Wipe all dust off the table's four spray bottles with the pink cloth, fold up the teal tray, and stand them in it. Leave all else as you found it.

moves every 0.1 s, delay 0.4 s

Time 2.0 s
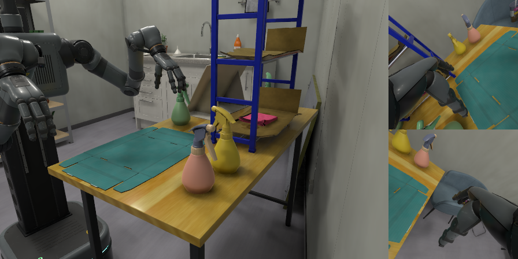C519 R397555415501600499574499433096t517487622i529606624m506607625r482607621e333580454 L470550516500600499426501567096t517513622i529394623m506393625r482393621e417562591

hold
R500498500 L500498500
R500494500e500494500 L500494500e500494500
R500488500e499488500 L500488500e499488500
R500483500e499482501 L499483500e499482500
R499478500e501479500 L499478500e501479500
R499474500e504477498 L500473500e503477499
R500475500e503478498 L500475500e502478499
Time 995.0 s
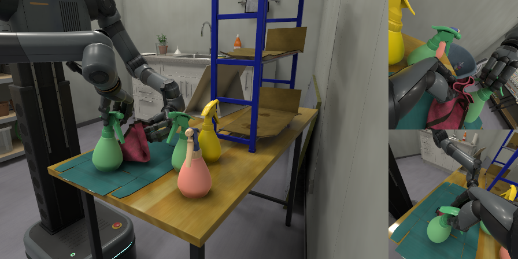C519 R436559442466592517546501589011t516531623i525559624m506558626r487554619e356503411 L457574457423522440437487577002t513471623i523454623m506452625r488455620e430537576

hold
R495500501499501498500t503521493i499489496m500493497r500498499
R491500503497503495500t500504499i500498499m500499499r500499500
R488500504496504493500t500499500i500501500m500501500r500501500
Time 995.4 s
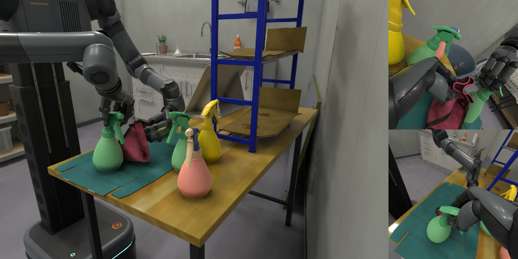C519 R436559443466592517546501589011t517531623i525559624m506557625r487553618e356503411 L457574457423522440437487577002t513471623i523454623m506452625r488455620e430537576

R487499504495504493500t500499500i500501500m500502500r500502500
R489499503495504492500t500499500i500502500m500502500r500503500
R493499503495504491500t500499500i500502500m500503500r500503500e476494494
R496499502494505490500t500494500i501507500m500509500r499509501e476494495
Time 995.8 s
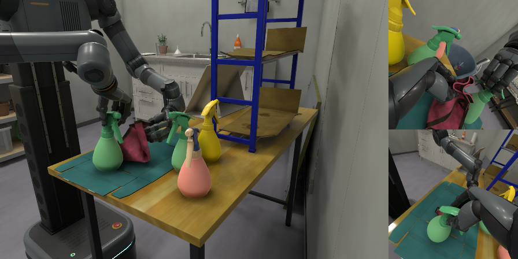C519 R434559443471594515548501588013t517529624i525560624m506558625r487553619e352503410 L457574457423522440437487577002t513471623i523454623m506452625r488455620e430537576

R497499502493506488500t500492499i501511500m500512499r499514502
R497499502493506489500t500494500i501508500
R498500501495505491500r499508501
R499500500497503495500r500504501
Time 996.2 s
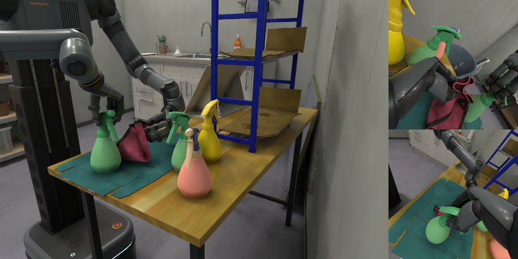C519 R430559444486599508555501584020t517526624i525563625m506563625r486558619e338502407 L457574457423522440437487577002t513471623i523454623m506452625r488455620e430537576

R500500500
Rt500502500
hold
hold
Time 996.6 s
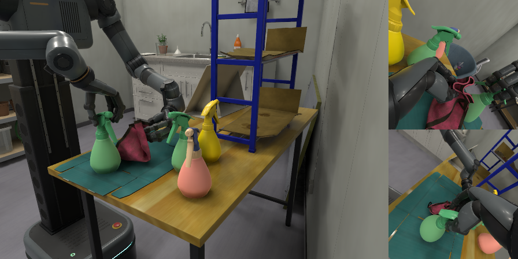C519 R430559445500600501561500579035t516520624i526571625m506572624r485570621e331501407 L457574457423522440437487577002t513471623i523454623m506452625r488455620e430537576

hold
R499500498500498500500t500503500i500498500m500498500r500497500
R499500496500497500500t500506500i500495500m500495500r500494500
R499499496
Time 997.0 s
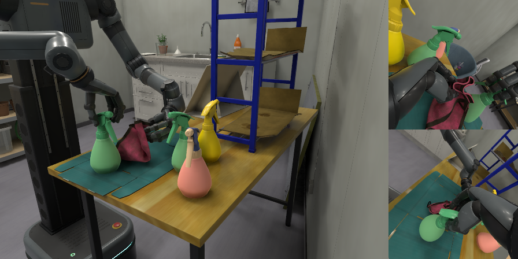C519 R430559444499600501561500579034t517522624i526571625m506572624r485571621e331501407 L457574457423522440437487577002t513471623i523454623m506452625r488455620e430537576

R499499496t500505500i500495500m500495500r501494500
R499500497t500504500i500495500m500495500r501494500
Rt500505500i500495500m500495500r501494500
Rt500505500i500495500m500495500r501494500
Rt500505500i500495500m500495500r501494500
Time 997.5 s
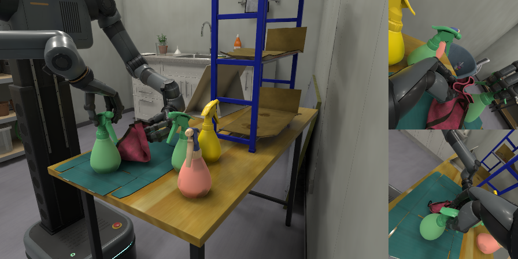C519 R430559443500600500559500581024t517527624i525567625m506568624r486566621e331501406 L457574457423522440437487577002t513471623i523454623m506452625r488455620e430537576

Rt500500499i500500499m500495500r500499499
Rt500500499i500501500m500497500
Rt501516495i499492497m500497498r500497499
Rt503530489i499484495m500494497r500497499
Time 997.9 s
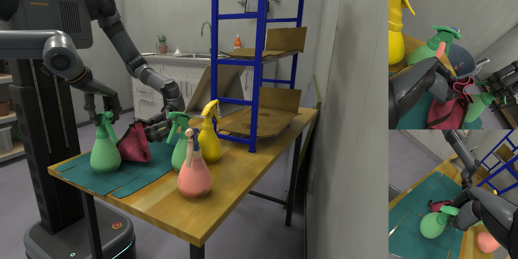C519 R429559443499600500559500581015t517531624i525562625m506562625r486559622e330501406 L457574457423522440437487577002t513471623i523454623m506452625r488455620e430537576

Rt505538483i498479492m500491495r500496498
Rr500495498
Rm500490495
Ri498479491r500495498
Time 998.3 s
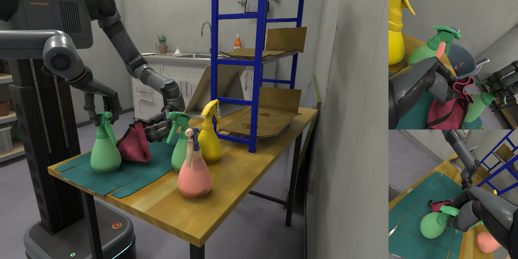C519 R429559443499600500559500581012t517531623i525561624m506560625r486558621e330501406 L457574457423522440437487577002t513471623i523454623m506452625r488455620e430537576

R500499500 L500500501
R500494500 L498501503500499501500
R500486500 L495502505500497502500
R502473500500498499500 L493503506500496502500
R504461501500496500500 L493503507500497502500
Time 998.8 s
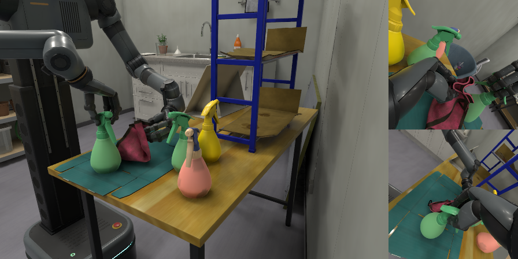C519 R429559443499600501559500581011t517533623i525561625m506560624r486558621e330501406 L457574457423522440437487577002t513471623i523454623m506452625r488455620e430537576

R506453500500495500500 L494502506500497502500
R507451500500495500500 L495503506500496502500
R508451500500494500500 L494503506500497502500
R508454501500493500500 L493503507500497502500
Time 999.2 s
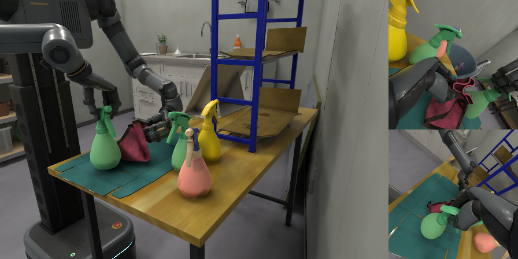C519 R430550443500600501557499582011t517533623i525561625m506560624r486558621e331497405 L455575459425520437434486574001t513471623i523453623m506452625r488455620e427537579

R507466501500495500500 L494502506500497502500
R505478500500497501500 L494503506500497502500
R502489500
R501496500501499500500
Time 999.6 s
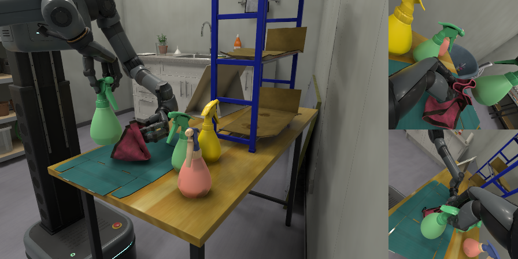C519 R432532443500600500551500586011t517533623i525561625m506560624r486558620e335491403 L453576462427518434432484571001t513471623i523453623m506452625r488455620e424538582

R500500500
Rt504535484
hold
hold
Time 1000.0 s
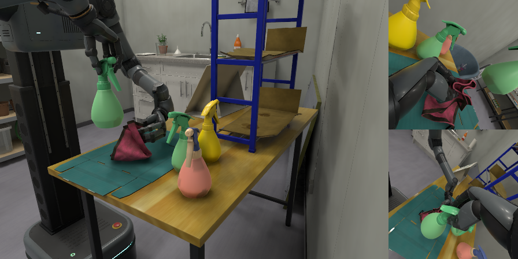C519 R434521443499600500546500589011t517533623i525561625m506560624r486558620e340488402 L451577464429516431429482568001t513470623i523453623m506452625r488455620e421538585

R496502495503501498500 L499501500
R491505490506501495500e478502500 L498502499
R484514484509502491500e465505502 L497502498501500500500
R480524480511502488500 L497502497
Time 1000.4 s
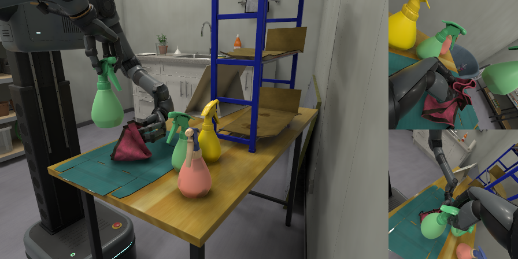C519 R434521443500600501546499589011t516533623i525561625m506560624r486558621e340488402 L451577464429516431429482569001t513470623i523453623m506452625r488455620e421538585

R479534479513502488500 L498502498
R479541479514502489500 L499503498
R480549479514502489500 L499503499
R481553480513501489500 L499503499
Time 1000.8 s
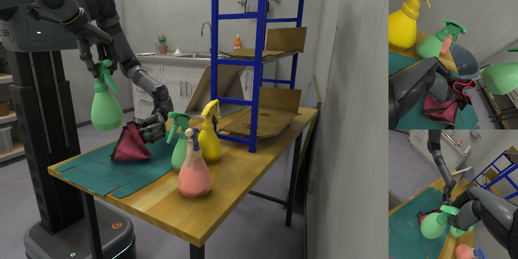C519 R431524439507599509547489588011t516533623i525561625m506560624r486558621e331490402 L451578463429516431429482568001t513470623i523453623m506452625r488455620e420538584

R484548484510501491500 L499503498500501499500
R488536489507501493500e496519512 L498502498
R492525493505501495500e499512507 L498502499
R495518495503500497500 L499503499
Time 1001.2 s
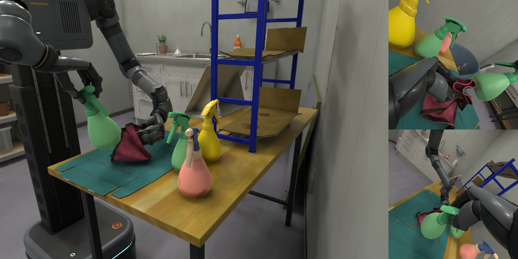C519 R422544430527591531544460580011t516533623i525561625m506560624r486558621e314503410 L450579462429517431429482568001t513470623i523453623m506452625r488455620e420539583

R498512498 L499503498
R499509500 L497503497
R500507501500500500500 L493507494
R500506501 L489511490
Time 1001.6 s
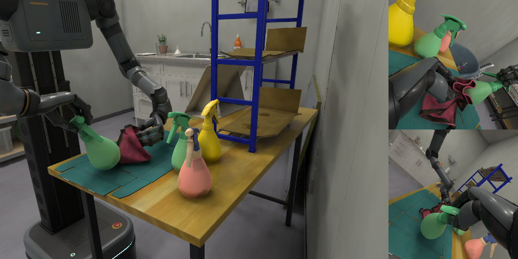C519 R418558425536585539541448575011t516533623i525561625m506560624r486558621e313509414 L449580462429517432430483569001t513470623i523453623m506452625r488455620e420539582

R500507501 L486510487t506482495i499510496m500507497
R501507501 L486506486t506479493i499512495m500508496
R501507502 L488504487t507475491i499514493m500509495r500501500e500501493
L488503488t506476492i499512494
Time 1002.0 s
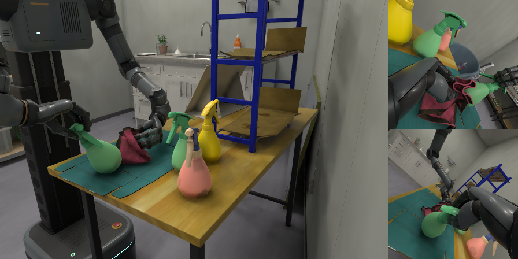C519 R418561425537584540540446574011t516533623i525561625m506560624r486558620e314511415 L448582460429517432430483569001t513470623i523453623m506452625r488455620e420540581

R501507502 L491503490t506484496i499507497m500506497r500499500
L493503493r500499500
L497502496
L498501497t506482495i499509496
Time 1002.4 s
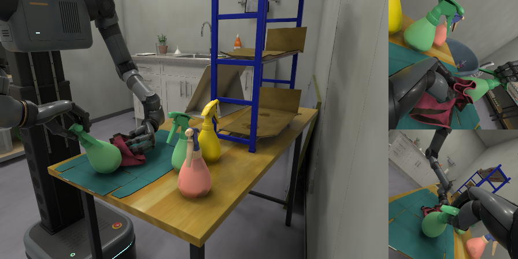C519 R417562425537583541540446574011t516533623i525561625m506560624r486558620e314511415 L441585454429517432430483569001t512470623i523454623m506452625r488455620e418541576

Lt506478493i499511495m500507496
Rt505534484i498479491m500491496 Lt507475492i499513494m500508496r500501500
Lt507472489i499515493m500509495
Lt507471489
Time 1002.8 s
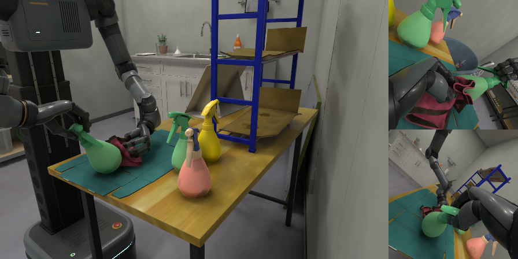C519 R417562425537583540540446574011t516533623i525561625m506560624r486558620e314511415 L439586452429517432430483569001t513471623i523454623m506452625r488455620e418541575

Lt508467486i499517491m500510494r500502499
Lt508465485i499518490m500511493
hold
Lm500511494
L497500500
L493498505500497502500
L492497508500495503500
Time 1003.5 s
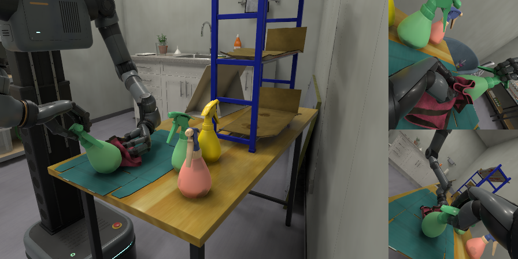C519 R418562425537584540540446574011t516533623i525561625m506560624r486557620e314511415 L439586452429518432430483569000t512470623i523454623m506452625r488457619e418541575

L501498500499502499500
L513500489499510495500t508470488i499516491m500511494
L518499481499513493500t507474491i499514493m500509495r500499501
L513499482499511494500t506482495i499510496m500507497r500498501
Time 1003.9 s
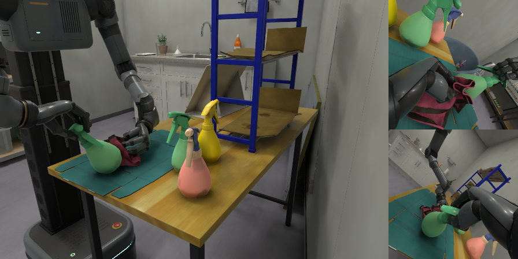C519 R418562425537583541540446574011t516533623i525561624m506560624r486558620e314511415 L437585453431517430428482567000t512470623i523454623m506452625r488457619e416541577

L500498495500501499500t506481494
L488499510501492505500t506477492i499512494m500508496
Rt505536483i498480492r500497499 L480500517501487508500t507473490i499513493m500509495r500501500
L482502513500489507500t507470488i499515492r500501499
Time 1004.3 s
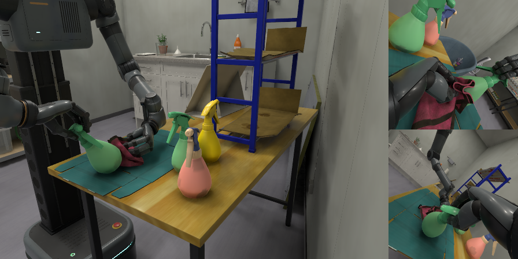C519 R418562425537584540540446574011t517533623i525561624m506559624r486557620e314511415 L442585448423522440437488577001t513470623i523454624m506452625r488456619e424540569

L497503501500498502500t508467486i499517491m500510494r500502499
L513502489500508496500t508466485m500511493
L518501481499513493500t508469488i499517491m500510494
L512500481498511494500t508466486i499518490m500511494
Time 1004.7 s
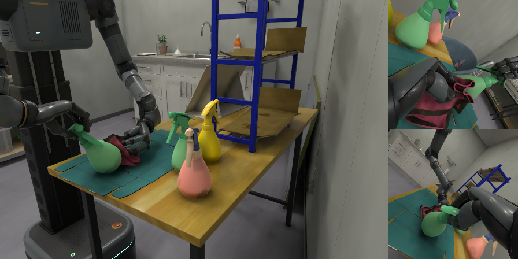C519 R417562425537584540540446575011t516533623i525561624m506560624r486558620e314511415 L436585453430517430428482567001t512470623i523454623m506452625r488456619e415541578

L500498494499501499500
Rt504535483i498478490 L487499509501492505500
L479501516501488508500
Ri498480492m500490496r500495498 L481503513500489507500
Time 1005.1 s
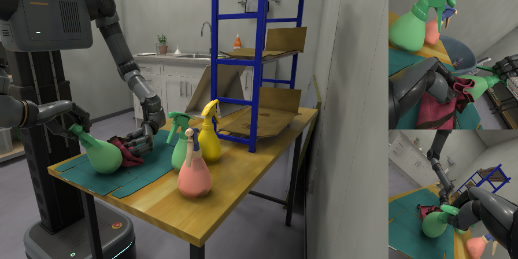C519 R418562425537584540540446574011t518533623i525562625m506559624r487556620e314511415 L442585448423521440437488577000t513470623i523454623m506453624r488457619e423540569

L497502501500498501500
L513500489500508495500
L517498481499513493500
L512498481498511494500
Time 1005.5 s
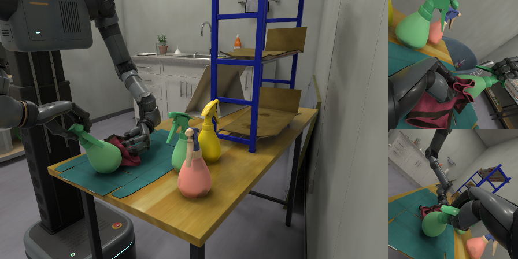C519 R417562425537584540540446574011t516533623i525561624m506560624r486559621e314511415 L437585453429517431429483569000t512470623i523454623m506452625r488457619e417541576

Ri498478491r500498500 L500498494500501500500
L488499509501492505500
L480502515501488508500
L482504513500489507500
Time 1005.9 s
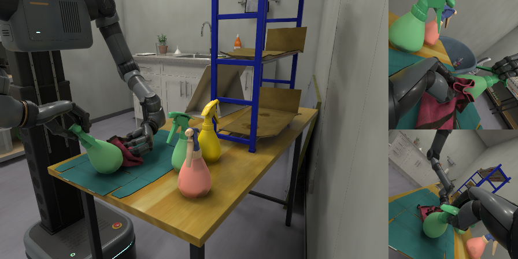C519 R418562425537584540540446574011t518534623i525562625m506559624r487555619e314511415 L441585449424521439436488576000t513470623i523454623m506453624r488457619e421541572

Rr500496499 L498503502500498501500
L513501490500508496500
L518499480499513493500
L513499480498512493500t508469488i499517492m500510495r500499500
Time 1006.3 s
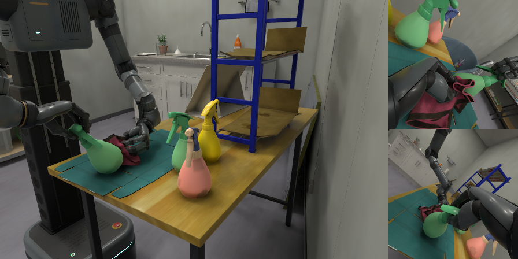C519 R417562425537584540540446574011t517534623i525562625m506560624r487557620e314511415 L436585453430517430428482567000t512470623i523454623m506452625r488457619e415541578

L501498493499503498500t508466485i499518490m500511494
L492499504501495503500
L492499505501495503500
Ri498478491r500496499
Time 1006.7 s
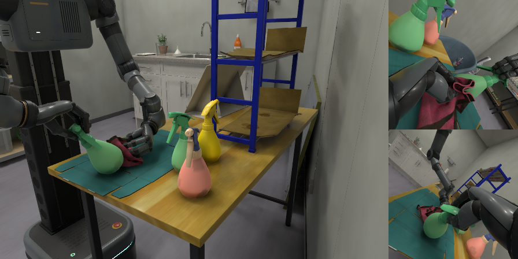C519 R418562425537584540540446574011t518534623i525562625m506559624r487555620e314511415 L441585449423521439436488576000t512470623i523454623m506453624r488457619e421541571

hold
hold
Lm500511494
hold
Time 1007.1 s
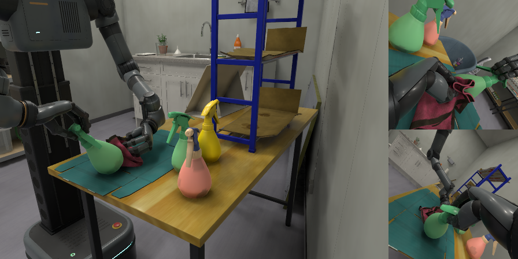C519 R417562425537584540540446574011t518534623i525562625m506560624r487556621e314511415 L440584450425521437434486574000t512470623i523454623m506452625r488456619e421541572

L498501499
L499501499
R501502501 L503499502
R501498501 L508496506
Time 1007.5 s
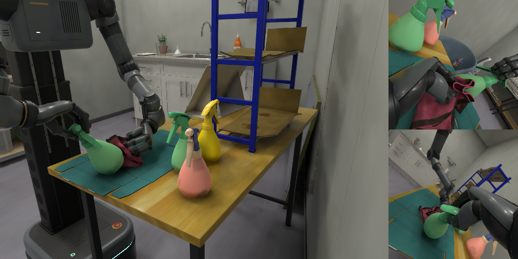C519 R417562425537584540540446574011t518534623i525562625m506560624r487555621e314511415 L440584450425521437434486574000t512470623i523454623m506452625r488456619e421541572

R504493504498500503500t505535484r500495498 L513493511
R507487507495500505500 L516490514t507472490i499515493m500509495
R511480513492500507500 L517487516t506480494i499511495m500507496r500498501
R516474517489500510500 L517487515t506485496i499508496m500506497
R520459521487498512500 L514489512
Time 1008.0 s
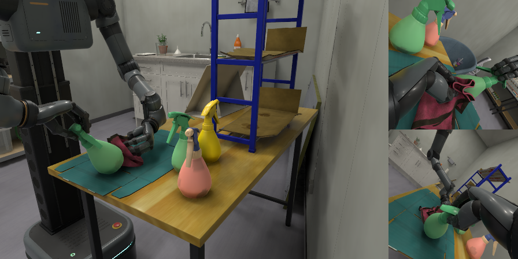C519 R418561425536584540540447574011t518534623i525562625m506560624r487556621e314510415 L442583451425521437434486574000t512470623i523454623m506452625r488456619e422540574

R523446522486496512500e527469479 L511493508
R523442523485495512500r500494497e537469481 L505496504
R522445523485495512500e543472485
R520453521487495511500
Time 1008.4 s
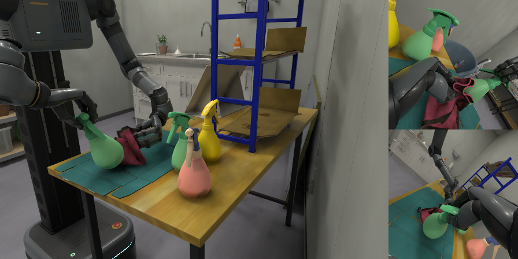C519 R422554430527591530545460580011t518534623i525562625m506560624r487556621e315505411 L448579457425521437434486574001t513471623i523455623m506452625r488455619e424539578

R515464516490495509500
R509480509
R503493503499498501500
hold
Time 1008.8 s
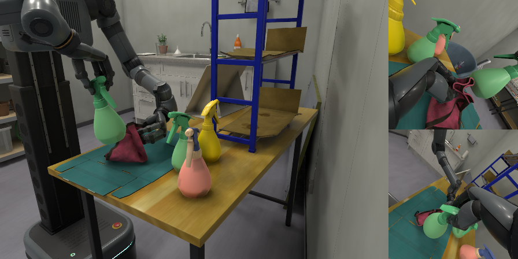C519 R431531439508599510544488589011t518534624i525562625m506560624r487556621e330492403 L451576459425520437434486574001t513471623i523454623m506452625r488455620e425538580

hold
hold
Rt506535483i498479492
R500500500500498500500
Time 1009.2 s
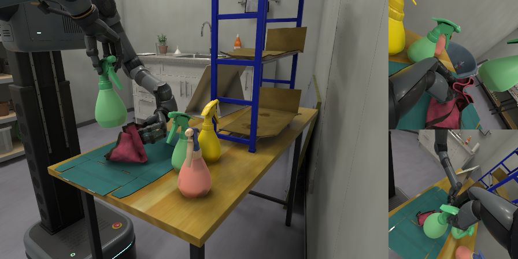C519 R435521443500600501540500592011t518534624i525562625m506560624r487555621e342488402 L451577459425520437434486574001t513471623i523454623m506452625r488455620e425538580

R497501497503492501500 L500501501500499501500
R494504494506484502500 L500502502
R491510490508474497500 L500503503500498501500
R488516488508466490500 L500503503
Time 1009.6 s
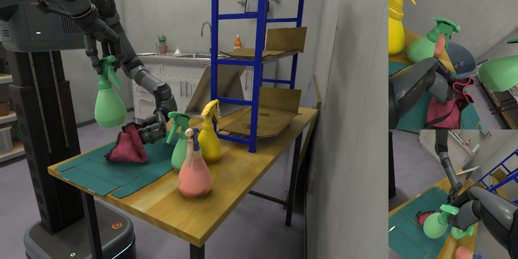C519 R434521443500600501540499592011t518534624i525562625m506560624r487555621e342488402 L451577459425520437434486574001t513471623i523454623m506452625r488455620e425538580

R485523487507462486500 L499503503500499501500
R485528487505463485500 L499502502500499501500
R484533488503463483500 L499502502500499501500
R485537488502464482500e497511504 L499502503500499501500
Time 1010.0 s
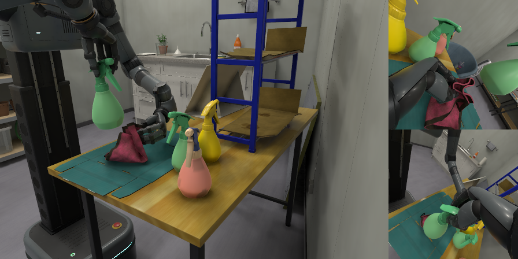C519 R432523441499600508518492598011t519534624i525562625m506560624r487555620e345490403 L451577460426520436433485573001t513471623i523454623m506452625r488455620e424538580

R485542487501465480500 L499503503500498501500
R484544487500466480500 L499503503
R487538490499473483500 L499502503500499501500
R490529493499480486500 L499502503501499501500
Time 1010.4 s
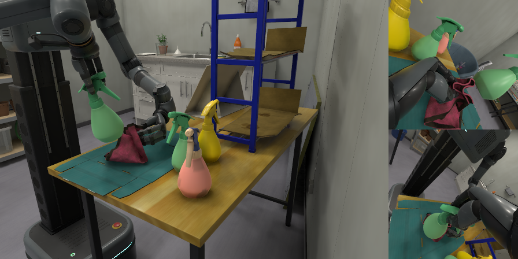C519 R426535435515597520461487591011t519534623i525562625m506560624r487555620e345497406 L451578461426519435432485572001t513471623i523454623m506452625r488455620e423539581

R493521495500490491500 L500503502501499501500
R495516495501497495500 L499503503500499501500
R497511497 L499503503500498501500
R499509499 L498503502
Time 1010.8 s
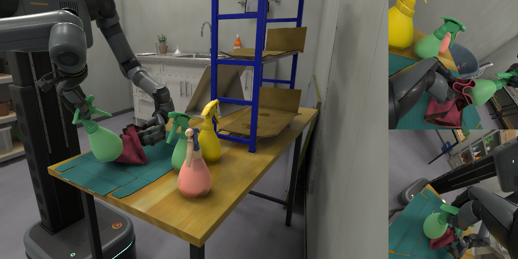C519 R421552430528591531422503562011t519534623i525562625m506560624r487555620e342502407 L451580462428518433431484571001t513471623i523454623m506452625r488455620e421539582

R501507501 L494507496
R501505501 L489511490
R501505501 L486510487t506482495i499509496
R501505501 L486506486t506478493i499511495m500507496
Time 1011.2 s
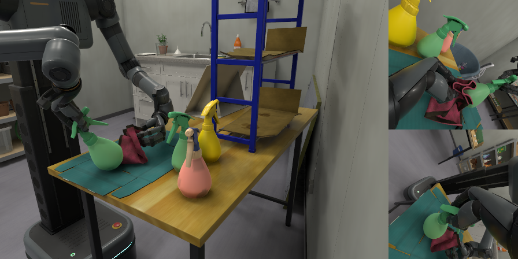C519 R419560429534587535417510554011t519534623i525562625m506560624r487555620e338505409 L450581463429517432430482569001t513471623i523454623m506452625r488455620e420539583

L487504487t507475492i499513494m500508496r500501500
L488503488t506482495i499509496m500506497r500499500
R500502501 L490502490t506484496i499508497
R500502501 L492502492
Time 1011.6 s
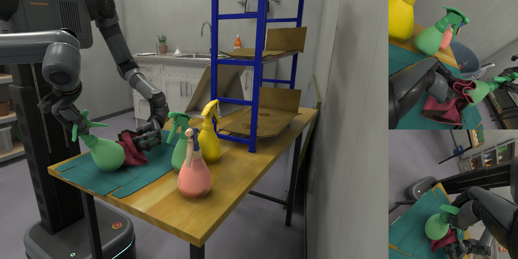C519 R419562429534587535417510554011t519534623i525562625m506559624r487554620e339506409 L446585459429517432430482569001t513471623i523454623m506452625r488455620e418541579

L493501494t506480494i499510496m500507497
Lt506476492i499511494m500507496
Lt507473490i499513493m500508495r500501500
Lt507470489i499516492m500509495
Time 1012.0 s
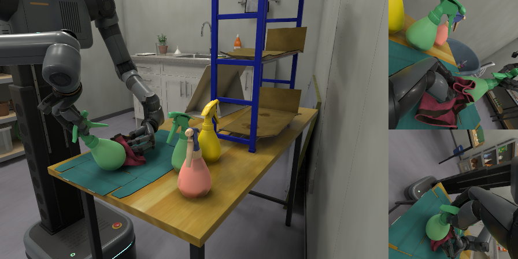C519 R419562428534587535417510554010t519534623i525562625m506559624r487554620e338506409 L442586455429518431429482568001t512471623i523454623m506452625r488454619e417541577

Lt508468487i499518491m500511495r500502499
hold
Lt508466485i499518490m500511494
hold
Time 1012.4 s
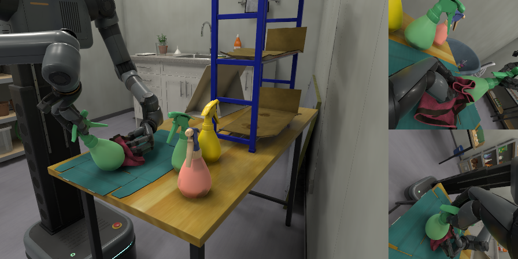C519 R419562428534587535417510554010t519534623i525562625m506559624r487554620e338505409 L441586455429518431429482568001t512470623i523454623m506452624r488454620e416541577

Ri498478491m500490496r500497499
L495499497499500501500
L490498504499497503500
L486496509499495504500
L496497503500501500500
L510500492500509495500
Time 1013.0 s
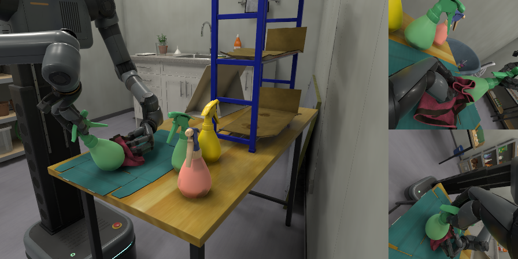C519 R419562428534587535417510554010t519534623i525562625m506559624r487554620e338506409 L441586455429518431429482568000t512470623i523454623m506452624r488456619e416541577

L516501483499513493500
L514500481498512493500t508470488i499517492m500510495
L501498493499502498500t508466486i499519490m500511494
L489497507501492504500
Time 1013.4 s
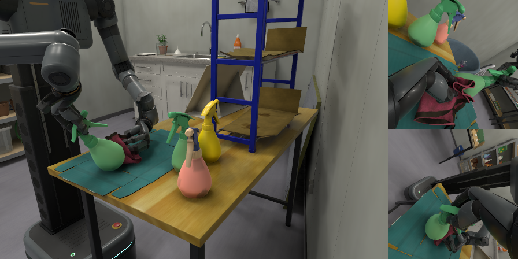C519 R419562429534587535417511554010t519534623i525562625m506559624r487554620e338506409 L439585456429517431429482568000t512470622i523454623m506452624r488456619e416541578

Rt502534483 L480498515501488508500
L481500513500488508500
L497502503500497502500
L512503491500508496500
